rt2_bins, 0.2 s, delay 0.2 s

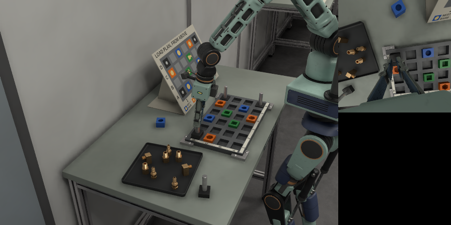R 310 437 95, 13 4 -99, 38 -93 1, 15. Base. Camera -430 1372 871, 59 -62 -53, -74 -67 -4

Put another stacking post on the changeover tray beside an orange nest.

0 130 128 126 128 129 129 242 128 128 128
